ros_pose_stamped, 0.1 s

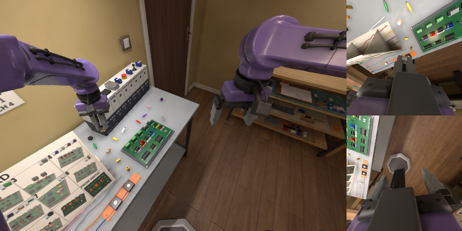R 382 -186 1241, 0 0 -100, 0 -100 0, 94. L 476 267 1119, -18 3 -98, 23 -97 -7, 15. Base. Camera 129 -3 1545, 68 -3 -74, -5 -100 0
right_pose: {position: {x: 0.3817, y: -0.1857, z: 1.2408}, orientation: {x: -1.000, y: -0.001, z: -0.001, w: 0.000}}
right_gripper: {position: 0.0940}
left_pose: {position: {x: 0.4761, y: 0.2671, z: 1.1188}, orientation: {x: -0.988, y: -0.119, z: 0.090, w: 0.026}}
left_gripper: {position: 0.0146}
base: {forward: 0.0000, left: 0.0000, turn_left: 0.000}

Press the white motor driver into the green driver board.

right_pose: {position: {x: 0.3816, y: -0.1856, z: 1.2408}, orientation: {x: -1.000, y: 0.000, z: 0.000, w: 0.001}}
left_pose: {position: {x: 0.5038, y: 0.2207, z: 1.0797}, orientation: {x: -0.997, y: 0.008, z: 0.076, w: 0.018}}
left_gripper: {position: 0.0000}
